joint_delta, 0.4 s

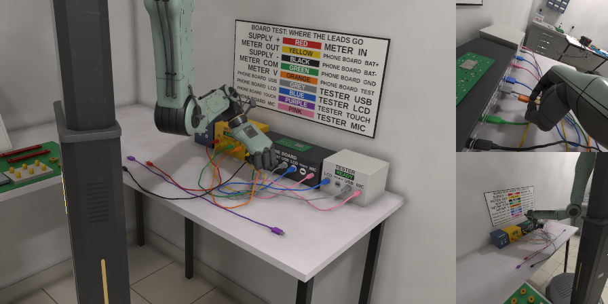R joints -48 -1 90 -39 -100 128, 432 173 50, 27 5 -96, 22 -97 1, 0, tips 22 43 129, 25 62 131, 8 53 82, -13 50 72. Torso joints 801. Base. Camera -195 -1003 643, 36 85 -38, 93 -38 3

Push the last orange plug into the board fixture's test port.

R492510473504529501500t501504498i501496498m500500500r500500500 B500500500
